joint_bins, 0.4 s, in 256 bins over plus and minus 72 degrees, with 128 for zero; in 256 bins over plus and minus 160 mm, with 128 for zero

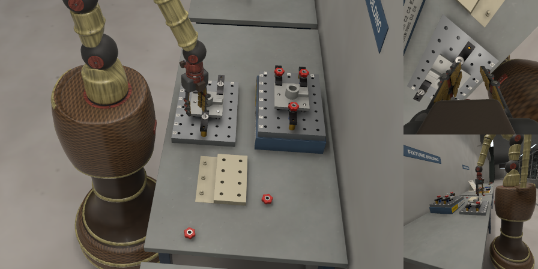R joints -1 -6 42 122 3 23 48, 365 11 140, -1 2 -100, -78 -63 -1, 51. Torso joints 272. Base. Camera 494 -1280 1427, -5 67 -74, 100 8 0

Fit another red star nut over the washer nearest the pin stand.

160 133 128 122 128 129 95 98 128 128 128 128
